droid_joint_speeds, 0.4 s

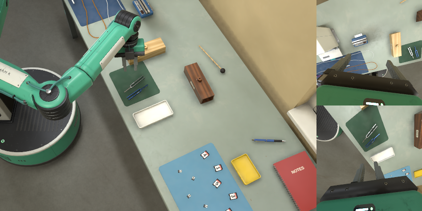R joints 90 30 -89 88 -98 102 -39, 646 -174 211, 2 -23 -97, 99 12 -1, 29. L joints 94 38 -82 82 -89 101 -136, 678 239 289, 0 0 -100, 0 -100 0, 110. Torso joints 628. Camera 728 -947 1377, 2 46 -89, 100 1 3

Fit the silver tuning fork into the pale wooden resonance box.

[-0.08, -0.34, -0.29, -0.48, 0.23, 0.00, 1.19, 0.74, 0.01, 0.00, 0.00, -0.01, 0.01, 0.01, 0.00, 0.00, -0.007]
